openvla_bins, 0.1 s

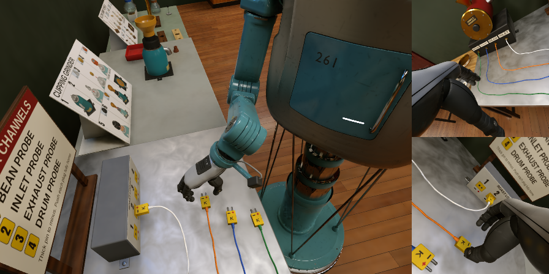R -6 148 596, 9 64 77, -98 18 -4, 50, tips 15 14 125, 21 79 125, 4 79 125. L 237 209 265, 9 69 72, 69 -56 46, 96, tips 15 12 123, 21 -106 124, 4 -106 125. Base. Camera 600, -9 -69 -72

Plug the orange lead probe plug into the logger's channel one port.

129 134 136 128 126 128 114 128 134 128 128 124 128 128 124 128 128 128 128 128 128 128 255 128 128 128 128 128 128 128 128 128 128 128 128
